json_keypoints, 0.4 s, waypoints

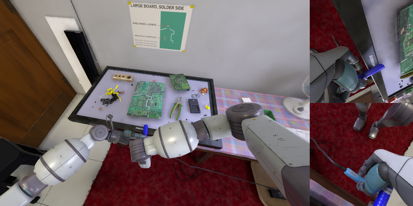R 470 41 523, 69 -8 -72, -71 10 -69, 13, tips 20 42 153, 31 75 154, 6 76 155. L 523 70 613, -1 -100 -3, -6 -3 100, 19, tips 21 -41 153, 30 -82 155, 6 -79 155. Base. Head 0 52. Camera 227 0 1323, 62 0 -78, 0 -100 0
{"right": {"points": [387.0, 50.8, 609.0, 481.4, 39.1, 534.0, 458.0, 42.3, 511.2], "thumb": [20.1, 42.1, 152.6], "index": [30.7, 74.6, 154.3], "middle": [6.1, 76.1, 154.8]}, "left": {"points": [524.5, 189.9, 617.3, 521.8, 69.4, 632.8, 524.0, 70.6, 594.1], "thumb": [21.0, -41.1, 152.8], "index": [29.7, -81.7, 155.1], "middle": [5.7, -78.9, 154.9]}, "base": [0.0, 0.0, 0.000], "head": [-0.001, 0.902]}

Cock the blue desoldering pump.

{"right": {"points": [401.4, 48.9, 610.4, 486.1, 36.7, 525.8, 471.1, 38.8, 512.8], "thumb": [23.9, 71.2, 141.5], "index": [29.5, 55.7, 147.1], "middle": [6.9, 66.5, 151.1]}, "left": {"points": [525.9, 189.9, 611.2, 522.6, 70.0, 631.5, 523.2, 69.9, 591.4], "thumb": [20.9, -39.9, 152.8], "index": [29.7, -82.7, 154.9], "middle": [5.5, -79.6, 154.9]}, "base": [0.2, 0.0, 0.000]}
